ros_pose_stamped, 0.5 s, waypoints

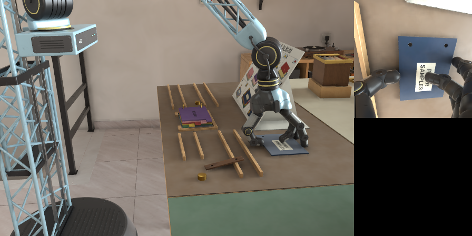R 809 -364 11, 11 1 -99, 99 8 11, 47, tips 0 -37 158, 30 89 176, 0 33 161, -30 89 177. Camera 526 -1330 448, -1 94 -34, 100 -1 -3
pose: {position: {x: 0.8094, y: -0.3643, z: 0.0109}, orientation: {x: 0.676, y: 0.735, z: 0.041, w: 0.038}}
gripper: {position: 0.0466}
thumb: {thumb_x: 0.0000, thumb_y: -0.0370, thumb_z: 0.1583}
index: {index_x: 0.0303, index_y: 0.0888, index_z: 0.1764}
middle: {middle_x: 0.0000, middle_y: 0.0329, middle_z: 0.1607}
ring: {ring_x: -0.0303, ring_y: 0.0889, ring_z: 0.1768}

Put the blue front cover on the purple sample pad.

pose: {position: {x: 0.8134, y: -0.3644, z: 0.0223}, orientation: {x: 0.676, y: 0.737, z: -0.014, w: -0.013}}
gripper: {position: 0.0449}
thumb: {thumb_x: 0.0000, thumb_y: -0.0352, thumb_z: 0.1580}
index: {index_x: 0.0303, index_y: 0.0856, index_z: 0.1775}
middle: {middle_x: 0.0000, middle_y: 0.0330, middle_z: 0.1606}
ring: {ring_x: -0.0303, ring_y: 0.0844, ring_z: 0.1781}
